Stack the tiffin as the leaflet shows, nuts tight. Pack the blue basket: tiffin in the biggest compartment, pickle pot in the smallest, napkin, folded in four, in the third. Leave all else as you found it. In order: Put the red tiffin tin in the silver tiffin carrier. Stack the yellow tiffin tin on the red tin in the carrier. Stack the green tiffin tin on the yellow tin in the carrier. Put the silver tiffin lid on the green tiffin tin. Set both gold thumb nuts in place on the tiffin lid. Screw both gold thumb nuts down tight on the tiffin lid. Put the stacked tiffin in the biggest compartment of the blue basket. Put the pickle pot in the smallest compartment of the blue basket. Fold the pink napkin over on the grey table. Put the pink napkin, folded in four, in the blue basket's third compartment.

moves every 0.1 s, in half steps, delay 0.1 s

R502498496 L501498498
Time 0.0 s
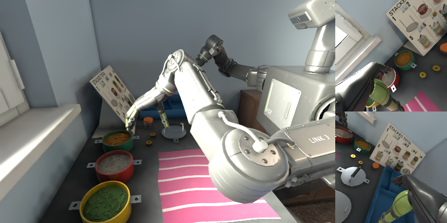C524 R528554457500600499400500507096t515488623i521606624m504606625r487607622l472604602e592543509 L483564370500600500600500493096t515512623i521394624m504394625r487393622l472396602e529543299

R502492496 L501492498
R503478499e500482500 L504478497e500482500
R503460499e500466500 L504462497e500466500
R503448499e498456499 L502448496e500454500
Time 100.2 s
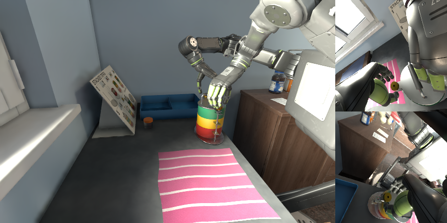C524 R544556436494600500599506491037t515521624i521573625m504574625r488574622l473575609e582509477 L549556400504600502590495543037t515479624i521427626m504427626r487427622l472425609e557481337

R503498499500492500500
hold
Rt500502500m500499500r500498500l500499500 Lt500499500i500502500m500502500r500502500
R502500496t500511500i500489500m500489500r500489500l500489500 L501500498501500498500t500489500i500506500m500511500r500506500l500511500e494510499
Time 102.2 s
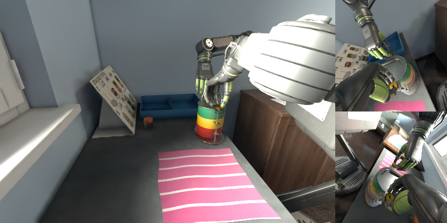C524 R545558436501600506485506401020t514529624i521564625m504564625r488561622l473562609e608504494 L549557400502600494533494406014t516467623i521437625m503438625r487442622l472439610e542506305

R503498495500588500500e550486512 L504502495503590499500
R503500495499584502500e540474503 L504502497503590499500
R503498495499582502500 L502502496503588499500
R503498495500580500500 L502502496503584499500
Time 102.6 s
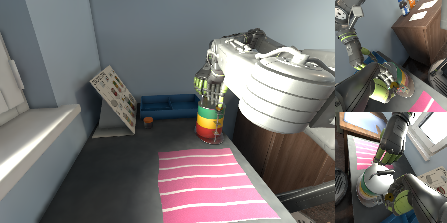C524 R545558436503600504429505429020t514529624i521564625m504565626r488561622l473562609e619501496 L549557399498600494469494405013t516466623i521437625m503438625r487442622l472439610e540517305

R503500495500578500500e503488495 L502502496503580499500t499496499i500502500l500501500
R503500495500576500500e487510500 L502500496501580498500
R502498496500582500500t505511497m501496498e468518498 L502500496500586500500
R501498498503590499500e446510488 L502502496502594501500i500503499m501503499r500501500l500501500
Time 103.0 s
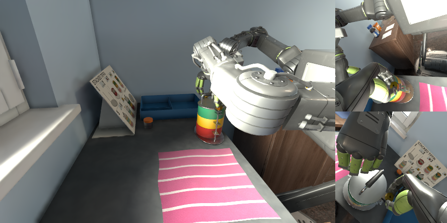C524 R545558435505600501402505479020t513530624i521565625m503566626r488561622l473562609e620499496 L549557399496600496421495439013t517466623i521437625m503438625r487442622l472440610e538523315

R501500498502598501500 L502502496503602499500
R501498498502606501500 L499502497501610498500e517462587
R501498498502596501500 L499502497500598500500e519444577
R502498496502554501500 L501502498500556500500t499495499
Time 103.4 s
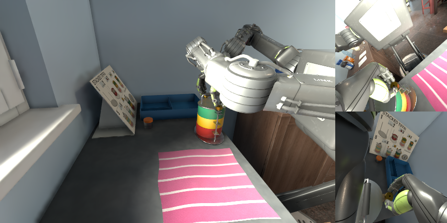C524 R544558435504600497413505550020t516530624i521566625m504565625r488561622l473562609e607496490 L549557399495600501401495510012t517466623i521438625m504438625r487443622l472441610e540521332

L501502498t499494499i500503500
Rt502509498i499492498 Lt499493498i500504499m500504499
Lt499493498
L501498498t499494498i499503499m500504499
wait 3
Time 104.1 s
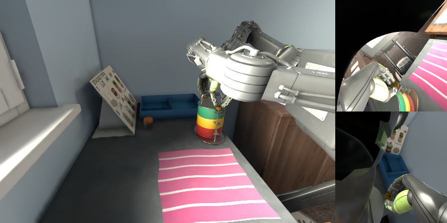C524 R544558435503600497422505562020t516530624i521566625m504566625r488561622l473562609e602493486 L549557399496600501403496525011t516465623i521439624m504438626r487443622l472441610e542518337

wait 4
Rt501507498i500494498m500496499
Rt500503499i500498499m500499499 Lt499498499i500499500m500501499r500497500l500497500
Rt500499500i500501500m500501500r500501500l500501500 L501502498t499507500i500493500m500494499r500490500l500492500e501492503
Rt500497500i500503500m500503500r500503500l500503500 Lt499513501i500489501m500490499r501489500l500486500
R501496498t500495500i500505500m500505500r500506500l500506500 Lt499515501i500488501m500490500r501490499l500488500
Rt500492500i500507500m500507500r500510500l500511500 Lt499512501r500492500l501492499
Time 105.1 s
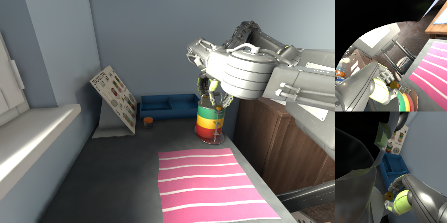C524 R544558435504600497422505562025t515528624i521569625m504568625r488562622l472564609e602493486 L549558399496600501403496525027t515473624i521431625m504431625r488433622l472430610e542516337

Ri500504500m500505500r500510500l500510500 Lt500504500i500498500
Rm500502500
Lt500499500r500499500l500499500
hold
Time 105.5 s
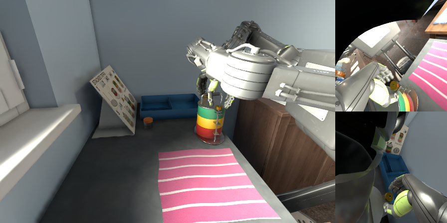C524 R544558435503600497422505562037t515521624i521573625m504573625r487573622l472575609e602493486 L549558399496600501403496525038t515480624i521427625m504427625r488427622l473425609e542516337

R503496499500496500500 L503496499500494500500e501490498
R502494496501458498500 L503496499499456502500e495486464
R503492495501414498500 L504494497499414502500
R504490495500398500500 L504492497500396500500
R504488497500400500500 L504490497500396500500
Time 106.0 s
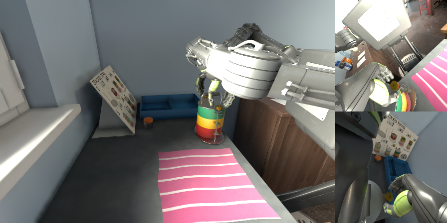C524 R544557435506600498407506535037t515521624i521573625m504573625r488573622l472575609e608497491 L549557399495600499400495494037t515480624i521427625m504427625r488427622l473424609e540515330

R503490499500404500500e548540529 L503490499500402500500
R501494498499410502500e533532520 L501494498500406500500
R503496499499412502500 L501498498500408500500
R503498499500410500500e497534507 L503500499500408500500e519446445
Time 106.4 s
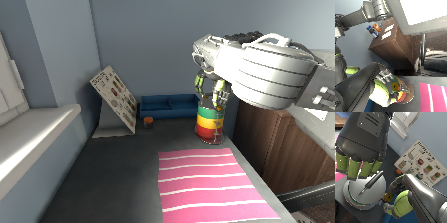C524 R545556435506600502406506466037t515521624i521573625m504573625r488573622l472575609e618506498 L549556399496600496431494428037t515480624i521427625m504427625r488427622l473424609e540511312

R503498499500408500500e478548505 L503498499500408500500
R502498501500410500500e461546497 L503498499500408500500
R502500501500414500500 L502498501500412500500
R503498499500420500500 L503498499500418500500
